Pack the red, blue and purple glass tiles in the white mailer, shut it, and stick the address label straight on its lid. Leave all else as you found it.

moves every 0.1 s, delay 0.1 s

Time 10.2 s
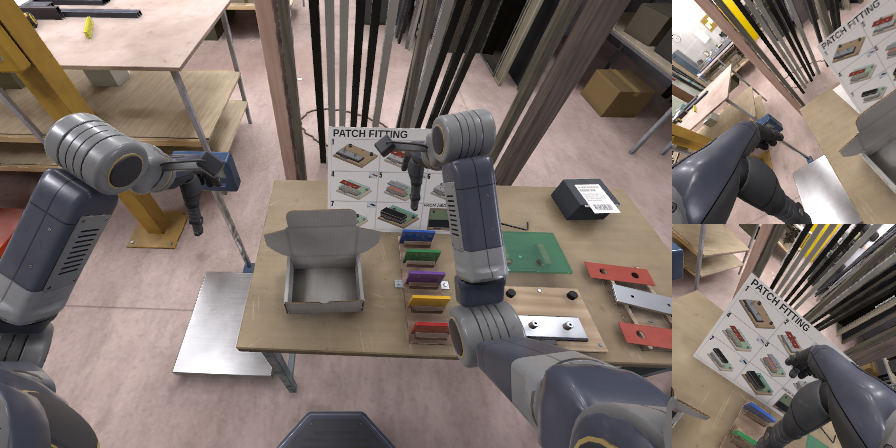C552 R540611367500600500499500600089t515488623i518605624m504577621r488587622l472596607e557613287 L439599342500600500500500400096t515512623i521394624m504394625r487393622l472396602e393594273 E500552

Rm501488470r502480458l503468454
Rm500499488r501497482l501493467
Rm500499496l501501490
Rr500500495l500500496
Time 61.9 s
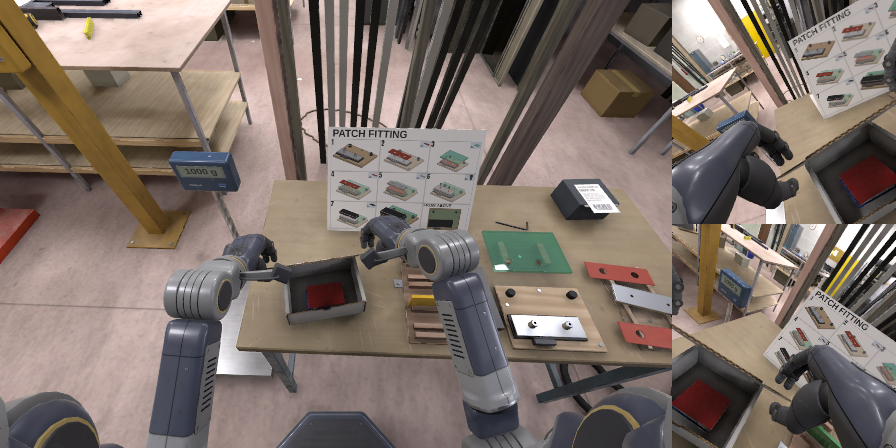C552 R519635339479598508475487596023t515528624i524566625m506566625r490540566l478539560e558628247 L464635329517597515509514401021t515471625i524435625m506435625r490460566l479461560e450627228 E500552

R498516508t500503500i500496500m500496500 L499516509t500496500i500505500m500505500
R499511506t500503500i500496500m500496500 L499511506t500496500i500505500m500505500
R499505503t500503500i500496500m500496500 L499505502t500495500i500505500m500506500
R500501500t500503500i500496500m500496500 L499501500t500495500i500505500m500505500
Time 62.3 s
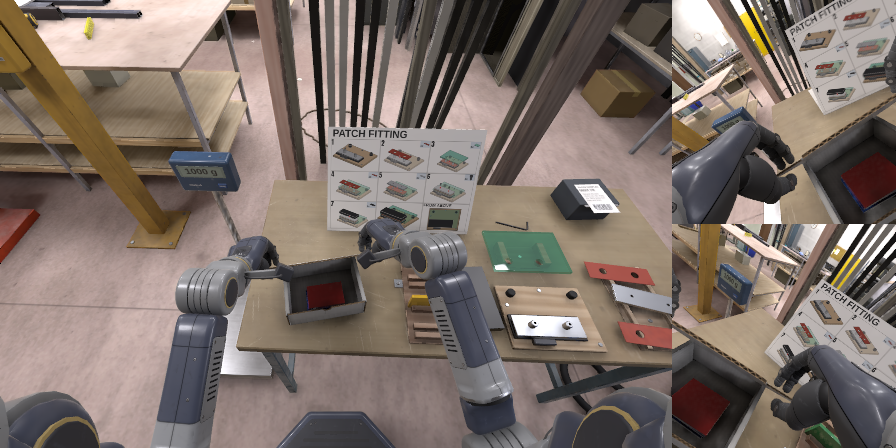C552 R518642343479598508475487596014t515532624i524561625m506561625r490540566l478539560e558628247 L463642333517597515509513401010t515466625i524440625m506441626r490460566l479461560e450627228 E500552

Rt500503500i500496500m500496500 L500500499t500495500i500505500m500506500
Rt500503500i500495500m500496500 Lt500495500i500506500m500506500
R500500499499501501500t500504500i500495500m500496500 L500500499499499499500t500496498i499502499m500502498
R500500499495506504500i500495500m500495500e506499506 L500500499496493495500t501488495i498505497m500505496r500500498l500500498
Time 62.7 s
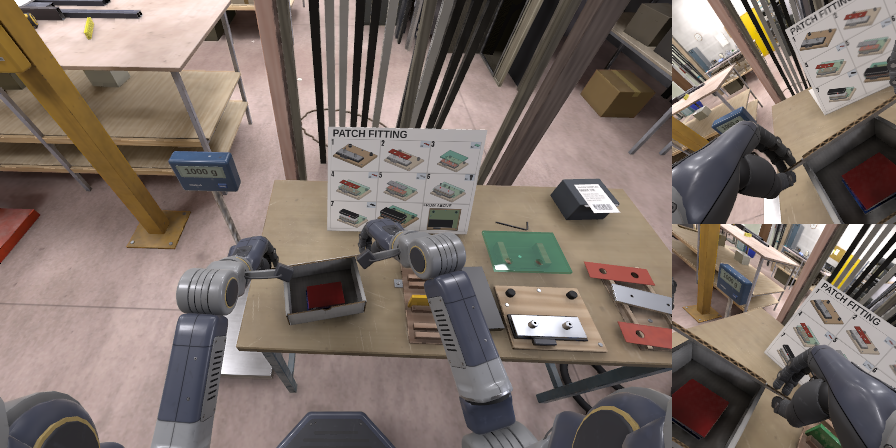C552 R518642343479597508475487596005t516536624i524556625m506556625r490540566l478539560e559628247 L463642333517597515510514401002t515463625i525445626m506446627r490460566l479461560e450627229 E500552

R501500499491512506500i500499500m500498500 L500501499493487491500t502480492i497507496m499508495r500500497
R501501499488517508500t500507497i499497498m500497498r500500499l501500499 L500500499492483489500t502479492i498509496m499510495l501500497
R500501499487519509500t501514494i498494497m499494496r500500497l501500497 L500501499491482487500i499508497r500500497l501499497
R499501499486519509500t502519492i497491496m499491495 L500501499489481487500t503481492r500500497
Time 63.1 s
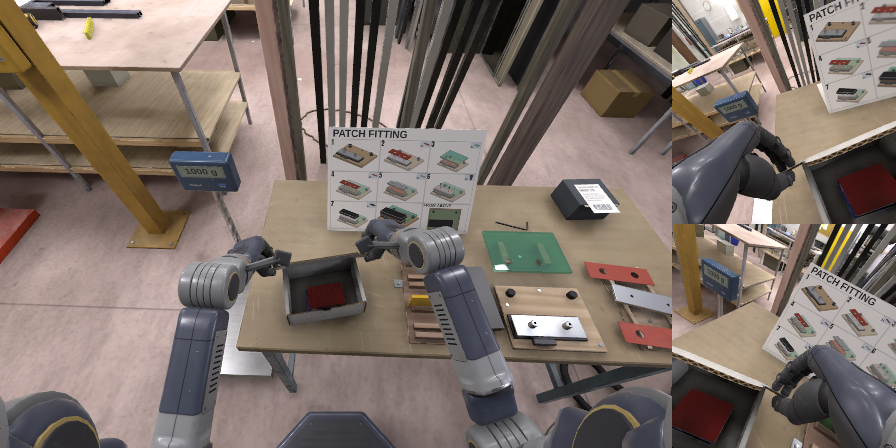C552 R518642343472596501492497600003t515537624i524554626m507555626r490540566l479539560e561627251 L463642333526596511527504404001t515461624i523446625m506445625r490460564l479461558e449627231 E500552

R499501499486519508500i498492497r500500497 L501501499489480487500l500500498
R498501499487521508500r500500497l501500497 L503501499490480488500i498507497r500500497l500500498
R497501498489522508500 L504501499491479488500
R496501497490522507500r500500497 L505501498493478489500r500499497l500499498
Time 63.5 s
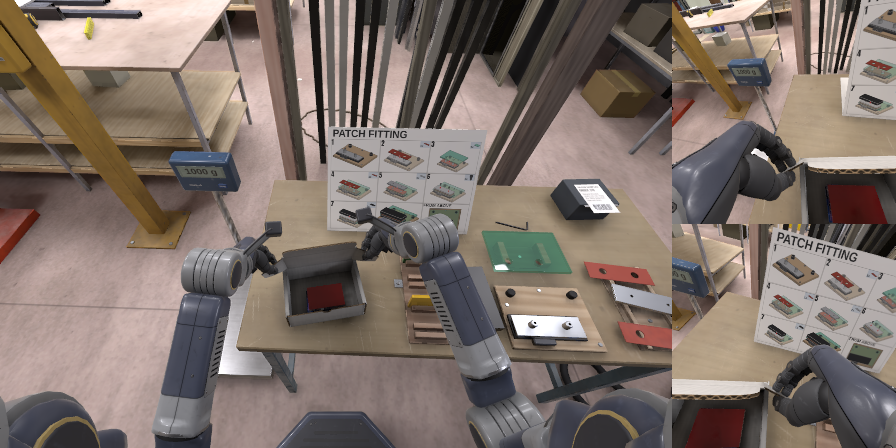C552 R517642343458591494522517596001t515538624i523553625m506555625r490540562l479539556e562626256 L464642334541591509554484417001t515462624i524447625m507445625r490460561l479460555e446628238 E500552

R495501496491523507500r500500497l500500498 L506501498494478490500
R494500496492523507500 L507501498494477491500r500499498l500499498
R493500496492523507500r499501497l500500498 L508501498495477491500
R492500496494523507500 L508501498497477491500
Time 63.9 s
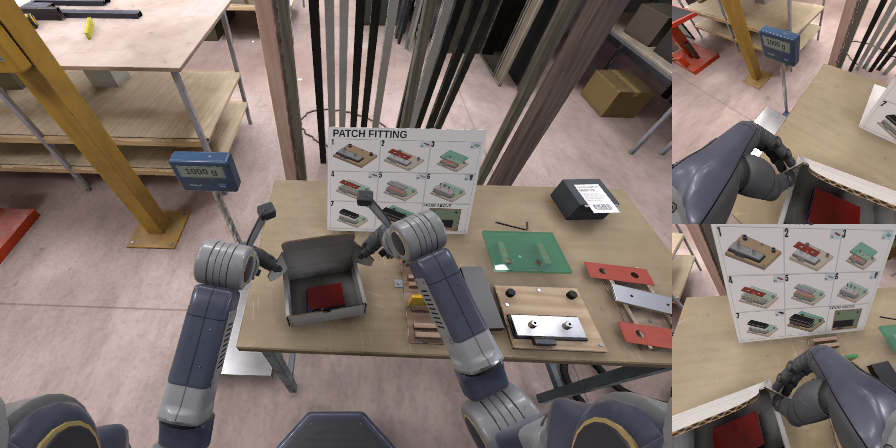C552 R516641343448586500551531580002t516538624i524553625m506555625r491540559l479539554e560626259 L465641334548586518576469443001t516462624i524446625m506445625r490459558l478459553e445628242 E500552

R492501495496524507500 L509501498498476491500m499510496r499499499l500499499
R491501494497524507500r500501499l500501499 L510501498498476492500
R490500495497524507500 L511501498499477492500
R490501496498522507500 L510501499500478493500r500498499
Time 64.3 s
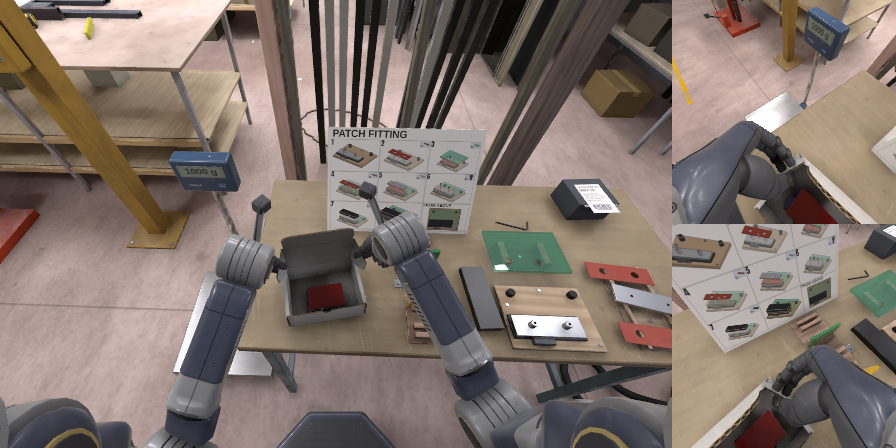C552 R513641342444581515574541554002t516538624i524553625m506556625r490541557l479539552e558626260 L468641334547581534588459476002t515462624i524446625m506444625r490458557l478458551e444628246 E500552

R491502494500519507500t501518493r500501499l500501499 L510502497502481493500
R495507488506511507500 L509507491508489495500
R499512482513502506500 L507512484514498499500
R501515479516497504500 L506515480517503501500
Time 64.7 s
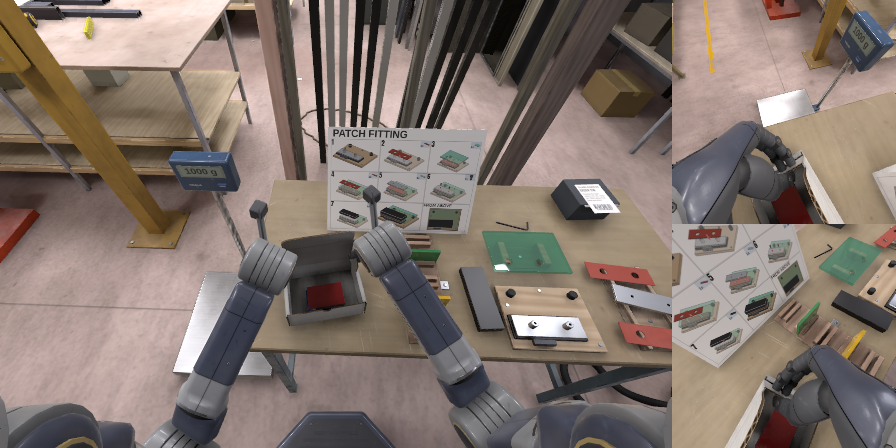C552 R511643340444576534582546532002t515538624i524554625m506556625r490542556l478541551e556627255 L470643332540576551589454499002t515462624i524446625m506444625r490457556l478458551e445628243 E500552

R501517481516495503500 L504517481517505502500
R502517485516494502500 L502518484515506504500m499512495e506485442
R503517488514494500500e486488445 L501517487513507505500
R501512492508495500500t505519493m499489494r499501499l500501500 L502512492508505502500
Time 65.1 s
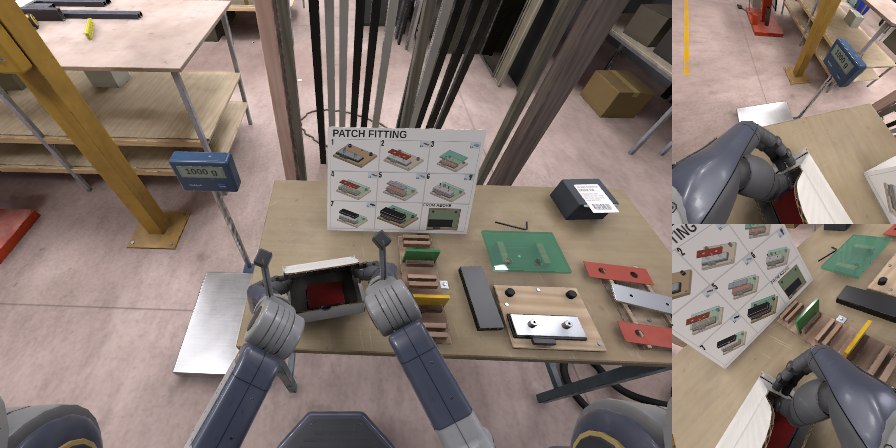C552 R513649335440564549579539547003t513537623i524553625m507556625r490542556l478541551e553626228 L471649327538564567591462484002t513462624i524447624m506443626r490457556l478458551e446624219 E500552

L501506496502503500500t506479492i498506498m499513494
R499503499500499500500
hold
hold
